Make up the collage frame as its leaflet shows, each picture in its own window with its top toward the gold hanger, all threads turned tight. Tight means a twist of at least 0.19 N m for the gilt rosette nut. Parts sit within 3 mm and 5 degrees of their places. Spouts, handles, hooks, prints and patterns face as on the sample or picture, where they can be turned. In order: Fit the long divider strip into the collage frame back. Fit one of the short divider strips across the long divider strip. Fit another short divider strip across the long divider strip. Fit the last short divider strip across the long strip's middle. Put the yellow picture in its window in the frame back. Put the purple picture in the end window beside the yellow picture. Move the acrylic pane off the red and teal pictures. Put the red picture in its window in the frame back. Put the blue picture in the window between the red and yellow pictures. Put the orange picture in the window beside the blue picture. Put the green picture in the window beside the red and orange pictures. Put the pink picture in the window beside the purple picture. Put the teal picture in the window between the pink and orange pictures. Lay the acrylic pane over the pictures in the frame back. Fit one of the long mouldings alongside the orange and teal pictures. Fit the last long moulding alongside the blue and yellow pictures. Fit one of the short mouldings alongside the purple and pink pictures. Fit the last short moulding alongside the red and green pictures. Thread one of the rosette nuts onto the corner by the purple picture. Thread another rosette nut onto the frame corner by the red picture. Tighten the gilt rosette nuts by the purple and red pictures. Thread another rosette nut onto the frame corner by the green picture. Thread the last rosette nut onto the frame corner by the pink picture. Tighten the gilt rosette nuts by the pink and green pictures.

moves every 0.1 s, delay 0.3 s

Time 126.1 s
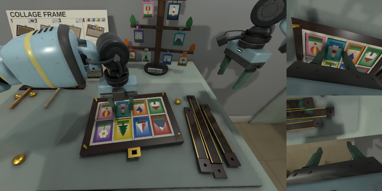C544 R579563337500600500487500599079e624531278 L481583318500600500599500514054e414527281

hold
hold
L500491500
L500475500
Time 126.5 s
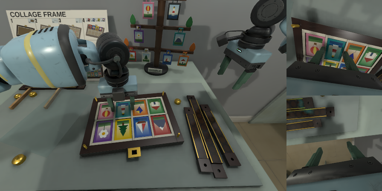C544 R579563337500600500487500599079e624531278 L481583318500600500599500514060e414527281

L494466492500503501500
L484468479500508502500
L473478465500513503500
L465487453500518504500
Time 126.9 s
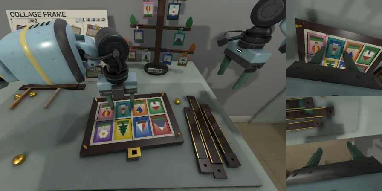C544 R579563337500600500487500599079e624531278 L480574316499600500599501512060e414523279

L464495452500518505460
L470498460500515504460
L480499473500510503460
L491500488499505501463
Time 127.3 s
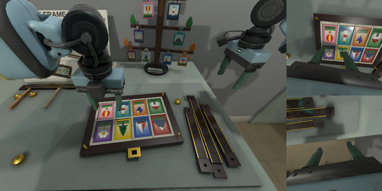C544 R579563337500600500487500599079e624531278 L467567299494600502599506489051e399519272

L498500497
hold
hold
hold
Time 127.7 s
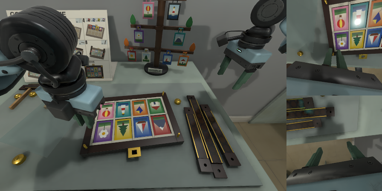C544 R579563337500600500487500599079e624531278 L462567292492600502598508480001e394519268

hold
B500501500
B500504500
B501509499
B502515499
B502520498
